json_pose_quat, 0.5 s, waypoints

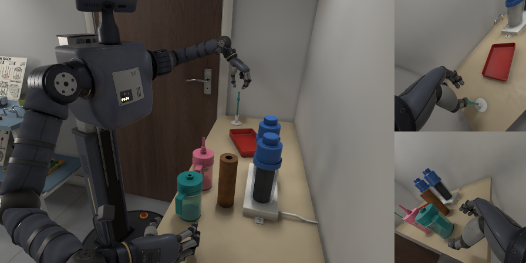R 485 -242 66, -29 89 -35, 95 31 1, 80, tips 15 -1 124, 21 94 125, 4 94 125, -13 95 122, -28 95 107. L 319 548 221, 0 0 -100, -100 1 0, 32, tips 15 -24 124, 24 -71 125, 6 -70 125, -10 -40 66, -22 -39 60. Base. Camera 749 -592 524, -46 78 -42, 86 51 1
{"right": {"position": [0.485, -0.242, 0.066], "rotation": [0.461, -0.482, -0.664, -0.339], "gripper": 0.080, "thumb": [0.015, -0.001, 0.124], "index": [0.021, 0.094, 0.125], "middle": [0.004, 0.094, 0.125], "ring": [-0.013, 0.095, 0.122], "little": [-0.028, 0.095, 0.107]}, "left": {"position": [0.319, 0.548, 0.221], "rotation": [0.000, 0.703, -0.712, 0.001], "gripper": 0.032, "thumb": [0.015, -0.024, 0.124], "index": [0.024, -0.071, 0.125], "middle": [0.006, -0.070, 0.125], "ring": [-0.010, -0.040, 0.066], "little": [-0.022, -0.039, 0.060]}, "base": [0.000, 0.000, 0.000]}

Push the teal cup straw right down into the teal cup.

{"right": {"position": [0.485, -0.243, 0.066], "index": [0.021, 0.095, 0.125], "little": [-0.028, 0.096, 0.107]}, "left": {"position": [0.312, 0.577, 0.219], "rotation": [0.000, 0.724, -0.689, 0.001], "thumb": [0.015, -0.023, 0.124], "ring": [-0.010, -0.041, 0.066], "little": [-0.021, -0.039, 0.060]}}
